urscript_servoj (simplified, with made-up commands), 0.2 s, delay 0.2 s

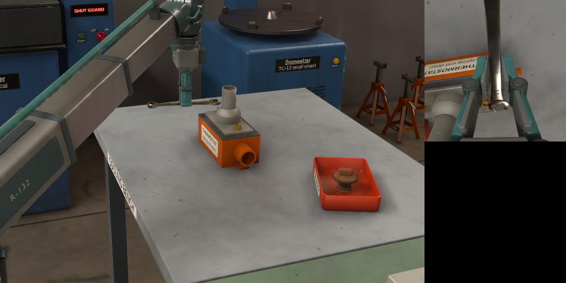R joints -45 105 188 188 0 -105 52, 622 569 114, 0 0 -100, 13 99 0, 13. Torso joints 617. Base. Camera 197 -816 635, 31 86 -40, 94 -33 2
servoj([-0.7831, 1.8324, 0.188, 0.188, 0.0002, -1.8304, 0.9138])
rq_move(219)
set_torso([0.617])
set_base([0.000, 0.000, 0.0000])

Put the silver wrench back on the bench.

servoj([-0.7954, 1.7696, 0.229, 0.229, 0.0000, -1.7700, 0.9714])
rq_move(254)
set_base([0.000, 0.000, 0.0002])
